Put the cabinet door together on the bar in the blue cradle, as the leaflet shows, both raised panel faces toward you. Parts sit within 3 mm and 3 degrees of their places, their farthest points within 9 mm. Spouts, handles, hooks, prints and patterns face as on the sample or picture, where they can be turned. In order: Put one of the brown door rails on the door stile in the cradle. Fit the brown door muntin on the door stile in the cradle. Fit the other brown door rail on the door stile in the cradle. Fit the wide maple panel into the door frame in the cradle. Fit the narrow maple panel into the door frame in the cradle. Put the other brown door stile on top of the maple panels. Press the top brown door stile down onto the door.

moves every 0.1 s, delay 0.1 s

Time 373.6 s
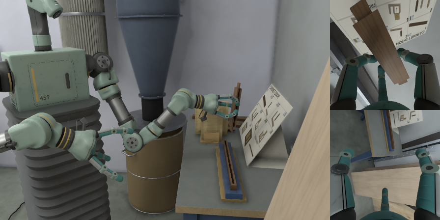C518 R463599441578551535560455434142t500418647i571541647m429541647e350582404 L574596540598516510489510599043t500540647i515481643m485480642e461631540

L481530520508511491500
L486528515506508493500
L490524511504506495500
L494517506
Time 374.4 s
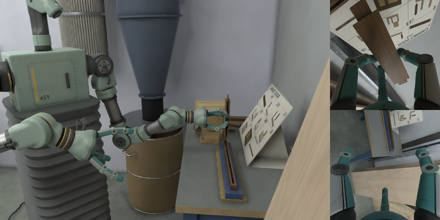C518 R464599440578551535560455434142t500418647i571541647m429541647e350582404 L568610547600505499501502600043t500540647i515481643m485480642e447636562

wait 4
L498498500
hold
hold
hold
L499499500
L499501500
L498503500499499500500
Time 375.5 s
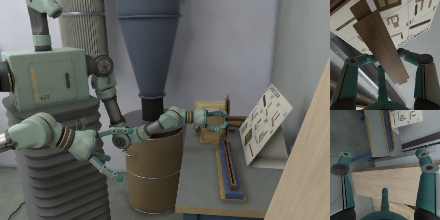C518 R464599441578551535560455434142t500418647i571541647m429541647e350582404 L568610547600505499501502600043t500540647i515481643m485480642e447636561

L498505500
L498506500
L499507501
L499508501i499505499m501506499
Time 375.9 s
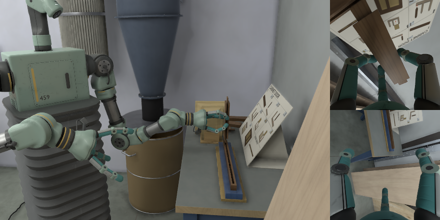C518 R464599441578551535560455434142t500418647i571541647m429541647e350582404 L568612547600505499500503600043t500540647i515481643m485480642e446637560

L499509501
L499508501
L499508501
Li499505499m503506498
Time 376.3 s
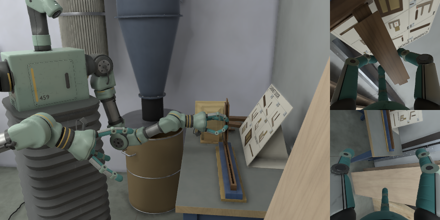C518 R463599441578551535560455434142t500418647i571541647m429541647e350582404 L568614547600504499500503600043t500540647i514481642m484480643e445637560

hold
hold
L499504500
hold
L499504500499500501500
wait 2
L500505501
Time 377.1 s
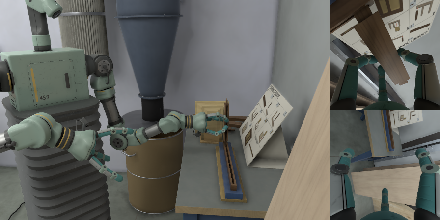C518 R463599440578551535560455434142t500418647i571541647m429541647e350582404 L568615547600504499500503600043t500540647i514481642m484480643e444637560

L500507501
L500509501i501505500m504506498
L499512500
L499514500
L499514500
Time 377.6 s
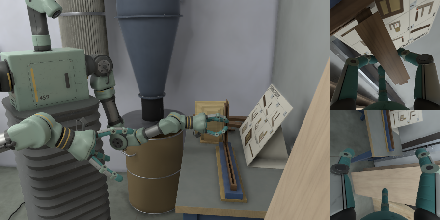C518 R463599440578551535560455434142t500418647i571541647m429541647e350582404 L568617547600504499500503600043t500540647i513481642m484480643e443637559

L500513501
L500511501i504504501
hold
Li505504501m502506499
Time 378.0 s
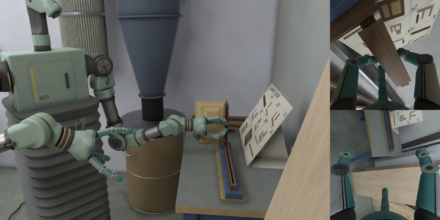C518 R463599440578551535560455434142t500418647i571541647m429541647e350582404 L568619547600504499500503600042t500540647i512481642m484480642e443637559

L499506500t500487497i507507501m495508501
hold
Lt500486497i505507501m497508501
Lt500485496i502508499m500509499
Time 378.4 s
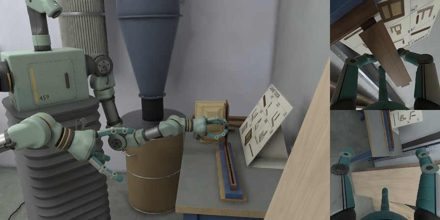C518 R463599440578551535560455434142t500418647i571541647m429541647e350582404 L568619547600504500500503600044t500540647i516481643m482481643e443637559

Lt500484496i501509499m501509499
Lm500509499
Li502508499
Lt500488497i501506499m501504499
L499503500500500501500t500496499i501502500m500502500
L499502500501501501500t500501500i501500500m499500500
L499500500t500502500i502499500m498499500
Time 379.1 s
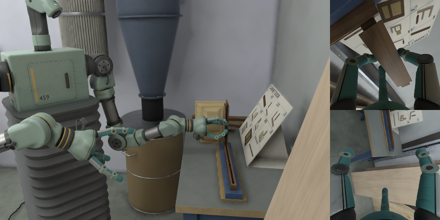C518 R463599440578551535560455434142t500418647i571541647m429541647e350582404 L568619547600504500500503600044t500540647i516481643m483481643e443637559

L499498500501501501500t500503500i504498500m497498500
Lt500503500i505498501m496498501
Lt500511499i519494502m483494502
Lt500509499i521495503m480495502
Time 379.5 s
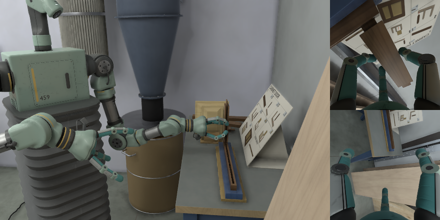C518 R464599441578551535560455434142t500418647i571541647m429541647e350582404 L568620547600505499501501600053t500545647i520479643m479479644e443637560

L499497500t500504500i518497503m483497502
L499493501t500498500i510499501m490499501
L499486500i505500501
L499474500i503500500
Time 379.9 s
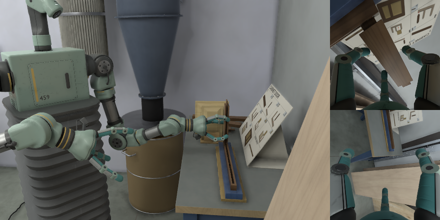C518 R463599441578551535560455434142t500418647i571541647m429541647e350582404 L568618547600505499501501600081t500550647i540475647m459475646e443637561

L499463500
L499455500m499500500e521496502
L499452500e524495500
L499452500e527493497
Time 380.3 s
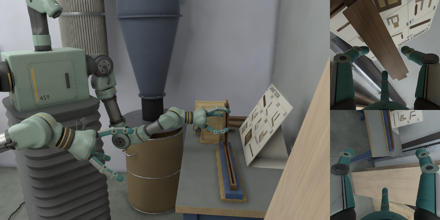C518 R463599441578551535560455434142t500418647i571541647m429541647e350582404 L568606546600505499501501600082t500550647i542475647m458475646e450636562

L499452500e529491497
L500455498500501500500e529490496
L500460495500502499500
L501472487500505498500
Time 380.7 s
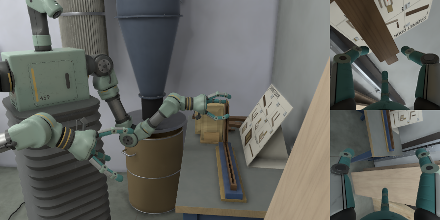C518 R464599441578551535560455434142t500418647i571541647m429541647e350582404 L568590546600505498502501600082t500549647i542475647m458475646e459633561

L501486479501507497500
L501496476501508497500
L501500480501507497500
L500500488
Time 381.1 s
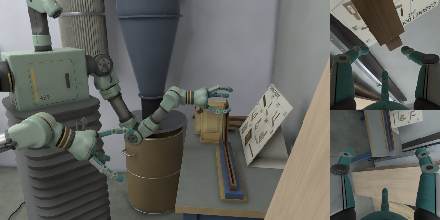C518 R464599441578551535560455434142t500418647i571541647m429541647e350582404 L568585539599502490510500600082t500549647i542475647m458475646e461632562

hold
hold
hold
hold
L499501501500501499500
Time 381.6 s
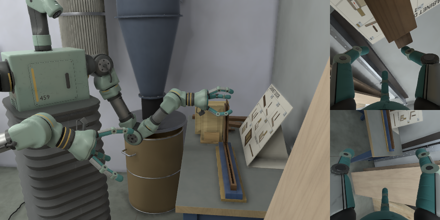C518 R464599441578551535560455434142t500418647i571541647m429541647e350582404 L568585536599501488512500599082t500549647i542475647m458475646e461632562

L499504501
L500508500
L500510499
L500512499
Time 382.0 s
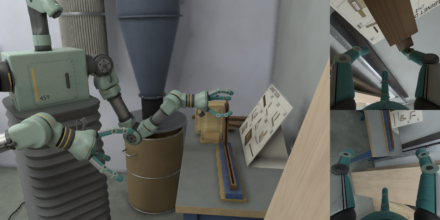C518 R464599441578551535560455434142t500418647i571541647m429541647e350582404 L569587536599500487513500599082t500550647i542475647m458475646e460632563

L500514499499500500500
L500518499
L501522499
L502525500
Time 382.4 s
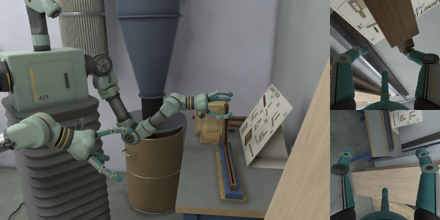C518 R463599440578551535559454434142t500418647i571541647m429541647e350582404 L568590536599499487513498599082t500550647i542475647m458475646e458633564

L501520501t500499500
L501520501t500498500
L501517501
L502508501
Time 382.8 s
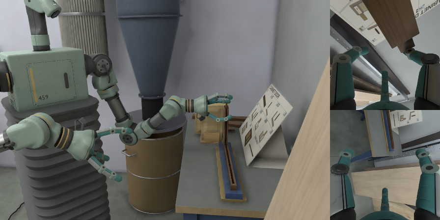C518 R462599440579551535559454434142t500418647i571541647m429541647e350582404 L568591536599497487513495599083t500551647i542475647m458475646e457633565

L503497501
L502490501t500497499
L500486501
L498487501
